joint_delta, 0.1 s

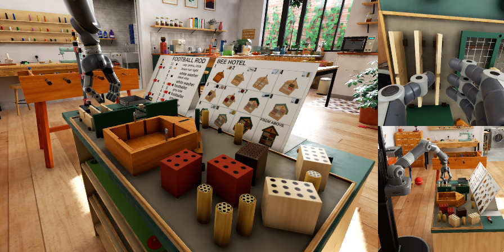R joints -40 58 15 69 -39 61 51, 545 510 112, 10 -1 -99, 99 -10 10, 21, tips 0 -23 176, 30 21 178, 0 21 178, -30 21 178. Torso joints 767. Camera 186 -328 309, 67 65 -36, 69 -72 0

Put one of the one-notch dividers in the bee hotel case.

R500502499501500497502495t500502500i500498500m500498499r500497499
